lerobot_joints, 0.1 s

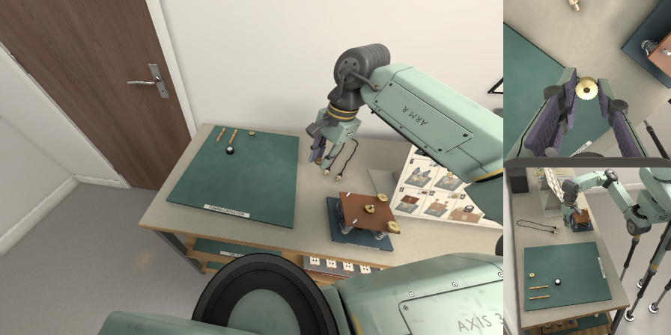R joints 80 106 -69 113 -67 102 -86, 614 -138 142, 1 0 -100, -82 -57 -1, 24. Torso joints 586. Base. Camera 235 12 494, 67 10 -74, 15 -99 0
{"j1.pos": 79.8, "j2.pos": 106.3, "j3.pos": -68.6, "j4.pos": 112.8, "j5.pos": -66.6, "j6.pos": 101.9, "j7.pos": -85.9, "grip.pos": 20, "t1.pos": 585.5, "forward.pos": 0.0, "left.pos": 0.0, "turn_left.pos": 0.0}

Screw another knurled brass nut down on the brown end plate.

{"j1.pos": 88.4, "j2.pos": 106.1, "j3.pos": -67.5, "j4.pos": 115.1, "j5.pos": -65.3, "j6.pos": 102.4, "j7.pos": -101.3, "grip.pos": 13, "t1.pos": 585.7, "forward.pos": -0.1, "left.pos": -0.1, "turn_left.pos": 0.0}
